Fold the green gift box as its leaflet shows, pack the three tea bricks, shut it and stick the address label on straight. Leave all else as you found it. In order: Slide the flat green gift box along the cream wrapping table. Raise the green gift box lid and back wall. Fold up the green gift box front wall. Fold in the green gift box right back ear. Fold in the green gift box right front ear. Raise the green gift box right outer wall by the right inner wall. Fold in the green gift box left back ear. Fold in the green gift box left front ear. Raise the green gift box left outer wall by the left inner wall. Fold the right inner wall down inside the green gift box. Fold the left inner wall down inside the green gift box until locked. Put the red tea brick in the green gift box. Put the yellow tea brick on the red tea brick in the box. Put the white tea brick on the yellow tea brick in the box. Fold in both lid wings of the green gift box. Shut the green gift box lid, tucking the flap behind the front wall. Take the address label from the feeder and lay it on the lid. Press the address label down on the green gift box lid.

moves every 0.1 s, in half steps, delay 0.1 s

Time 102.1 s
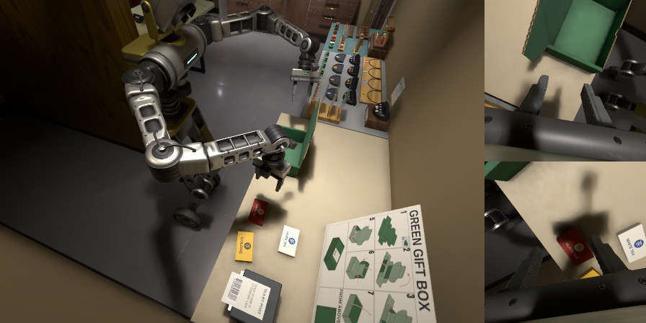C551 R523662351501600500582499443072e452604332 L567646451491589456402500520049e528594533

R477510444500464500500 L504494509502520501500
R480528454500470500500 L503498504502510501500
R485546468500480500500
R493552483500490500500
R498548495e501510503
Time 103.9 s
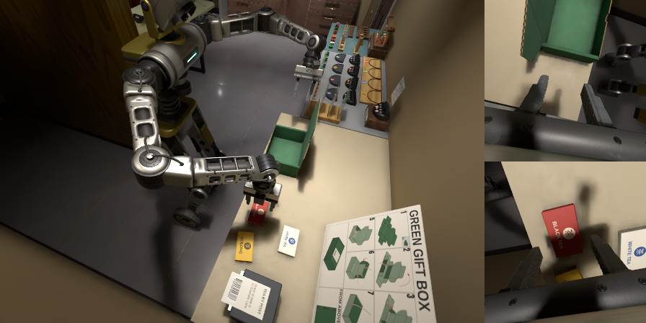C551 R517674339500600500594500467072e446607331 L568645453485590459405499532049e529593531

R498536499
R497552501
R499556502
R500544500
R498526499
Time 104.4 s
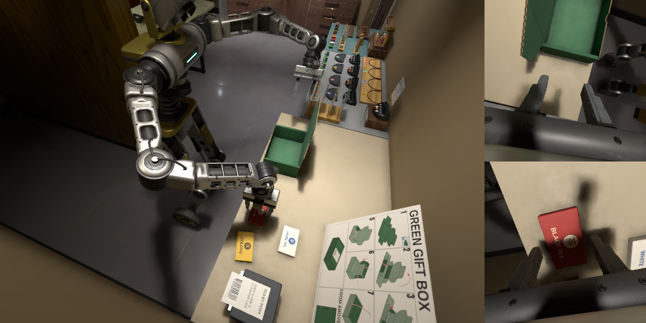C551 R517684340500600500594500467072e447611332 L568645453485590459405499532049e529593531

R500512500
R500504500
hold
R500500500500500500496
hold
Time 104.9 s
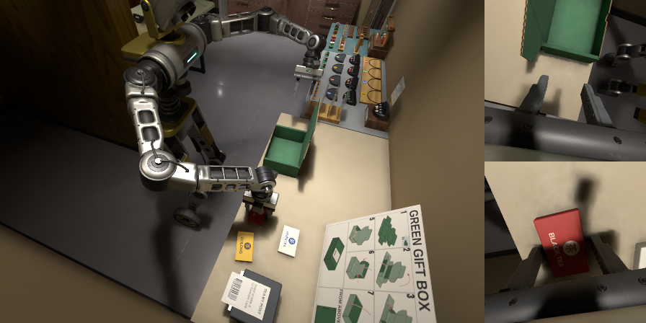C551 R517688339500600500594500467072e448613332 L568645453485590459405499532049e529593531

R500500500500500500496
hold
R500500500500500500496
hold
R500500500500500500496
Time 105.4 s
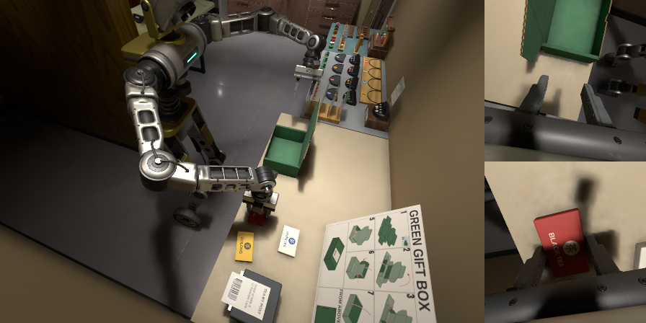C551 R517688339500600500594500467060e448613332 L568645453485590459405499532049e529593531

hold
R500500500500500500496
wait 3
R500476500
R500450500
R501424503500502500500
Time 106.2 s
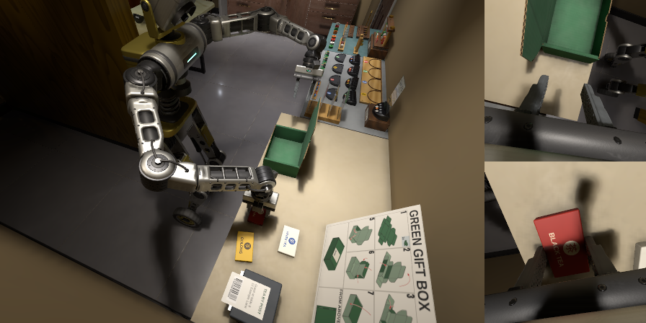C551 R517686339500600500594500467056e447612332 L568645453485590459405499532049e529593531

R503412508500506500500e499462493
R510422521500512500500e510468498
R514442534501520503500
R521464547499530502500 L500500500
R525480557500536500500
